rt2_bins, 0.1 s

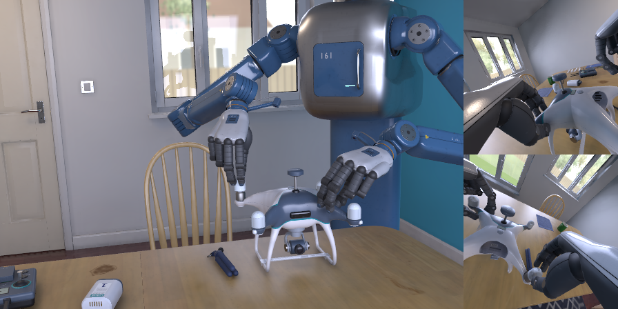R 647 -114 964, 1 0 -100, 96 29 1, 21, tips 21 44 177, 34 87 178, 9 86 178, -14 57 91, -31 56 83. L 656 167 921, 39 -36 -85, -90 4 -43, 26, tips 21 -42 176, 34 -92 178, 9 -86 178, -14 -60 82, -31 -58 74. Camera 1795 621 1283, -82 -54 -18, -54 84 -4

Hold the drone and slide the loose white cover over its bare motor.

0 128 128 127 128 128 128 222 128 128 128 128 128 128 128 128 128 128 128 128 128 128 128 128 128 128 128 128 128 233 128 128 128 128 128 128 128 128 128 128 128 128 128 128 128
